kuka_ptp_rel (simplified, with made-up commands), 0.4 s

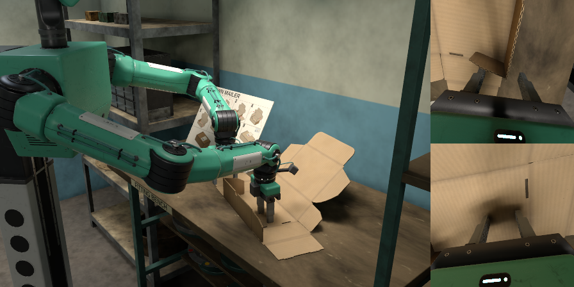R joints 71 10 -89 65 72 -78 29, 672 -6 15, 4 2 -100, 47 -88 0, 51. L joints 72 36 -90 105 73 -84 7, 531 129 67, -1 0 -100, -89 -45 1, 65. Torso joints 707. Base. Camera 664 -1138 669, -12 93 -35, 99 12 -1

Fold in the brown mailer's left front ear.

R: PTP_REL {A1 0.01, A2 0.02, A3 0.00, A4 0.06, A5 0.00, A6 -0.01, A7 0.03}
R: GRIP(51.6)
L: PTP_REL {A1 -0.21, A2 -5.64, A3 0.33, A4 -4.44, A5 -0.25, A6 -0.64, A7 1.09}
L: GRIP(27.7)
